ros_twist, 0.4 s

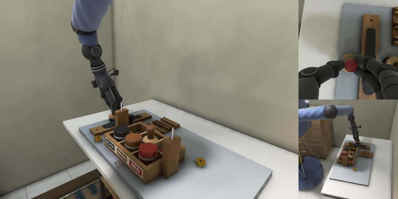R 763 122 94, 30 2 -95, 7 -100 1, 18, tips 0 -18 177, 15 21 178, -15 23 178. Base. Camera 445 -565 376, 58 75 -31, 80 -60 3

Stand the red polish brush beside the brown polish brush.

twist: {linear: {x: 0.007, y: -0.023, z: 0.115}, angular: {x: 0.00, y: 0.00, z: -0.10}}
gripper: {position: 0.003}
thumb: {thumb_x: 0.000, thumb_y: 0.000, thumb_z: 0.000}
index: {index_x: 0.000, index_y: 0.000, index_z: 0.000}
middle: {middle_x: 0.000, middle_y: -0.004, middle_z: -0.001}
cmd_vel: {linear: {x: 0.000, y: 0.000}, angular: {z: 0.000}}
